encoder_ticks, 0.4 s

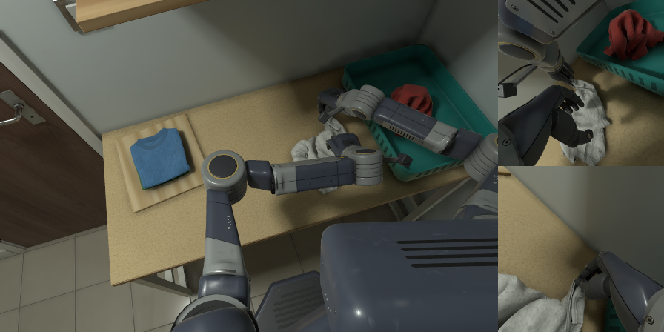R joints 47 72 -89 81 51 -50 33, 627 -208 862, 9 2 -100, 98 17 9, 0, tips 10 54 118, 18 49 123, 2 61 127, -12 51 121, -27 52 110. L joints -16 82 -93 80 41 -82 87, 441 -195 894, 7 -1 -100, -97 24 -7, 49, tips 15 -15 124, 21 -79 126, 4 -79 125, -13 -79 121, -27 -82 109. Torso joints 537. Base. Camera 86 115 1687, 46 -4 -88, -26 -96 -9
2579,2868,1031,2973,2623,1474,2428,0,10,54,118,18,49,123,2,61,127,-12,51,121,-27,52,110,1861,2980,985,2953,2517,1116,3041,49,15,-15,124,21,-79,126,4,-79,125,-13,-79,121,-27,-82,109,537,0,0,2048

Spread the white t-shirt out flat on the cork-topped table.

2579,2867,1030,2973,2622,1475,2428,0,20,72,107,19,38,117,4,46,120,-12,50,121,-27,52,110,1786,2943,971,2858,2473,1100,3122,48,15,-15,124,21,-79,126,4,-79,125,-13,-79,121,-27,-81,110,538,0,0,2048
